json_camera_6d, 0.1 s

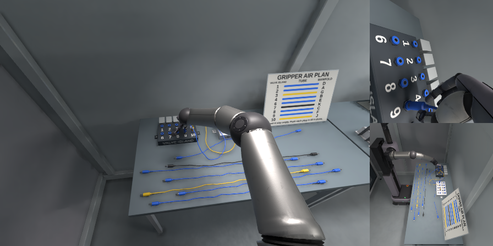R 0 19 803, 26 57 78, -47 -63 62, 8, tips 12 25 104, 13 54 105, 6 37 60, -8 34 54. Base. Camera 677, 0 -70 -72
{"arm": {"position": [0.000, 0.019, 0.803], "rotation": [-0.842, 0.530, -0.103, -0.471, -0.628, 0.620], "gripper": 0.008, "thumb": [0.012, 0.025, 0.104], "index": [0.013, 0.054, 0.105], "middle": [0.006, 0.037, 0.060], "ring": [-0.008, 0.034, 0.054]}, "base": [0.000, 0.000, 0.000]}

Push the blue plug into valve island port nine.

{"arm": {"position": [0.001, 0.016, 0.801], "rotation": [-0.864, 0.470, -0.180, -0.471, -0.630, 0.617], "gripper": 0.008, "thumb": [0.012, 0.025, 0.104], "index": [0.013, 0.053, 0.105], "middle": [0.005, 0.037, 0.062], "ring": [-0.008, 0.034, 0.055]}, "base": [0.000, 0.000, 0.000]}
